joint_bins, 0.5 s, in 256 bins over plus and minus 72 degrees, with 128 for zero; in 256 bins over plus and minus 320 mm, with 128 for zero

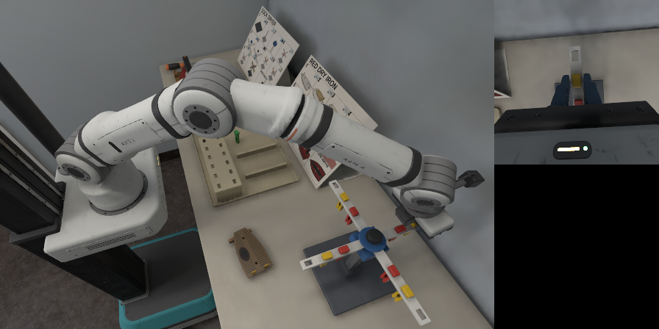R joints 32 52 60 17 48 -43, 740 -371 242, 41 0 -91, 2 -100 1, 22. Torso joints 569. Base. Camera 305 -519 811, 16 60 -78, 95 -31 -4

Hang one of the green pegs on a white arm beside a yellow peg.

121 111 150 123 125 149 65 128 128 128 128
